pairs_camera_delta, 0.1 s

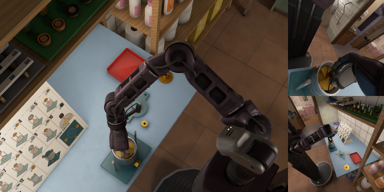R -71 183 1168, 0 40 92, 13 91 -40, 22, tips 12 22 104, 21 56 105, 5 57 105, -8 34 48, -18 34 43. Base. Camera 1305, 1 -41 -91

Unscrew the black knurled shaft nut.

position x=+0 y=+0 z=-1 rotation rx=-0.7 ry=+11.3 rz=+25.9 grip=+6 thumb thumb_x=+0 thumb_y=-2 thumb_z=+0 index index_x=+0 index_y=+3 index_z=+0 middle middle_x=+0 middle_y=+3 middle_z=+0 ring ring_x=+0 ring_y=+0 ring_z=+0 little little_x=+0 little_y=+0 little_z=+0 | base forward=+0 left=+0 turn_left=+0.0
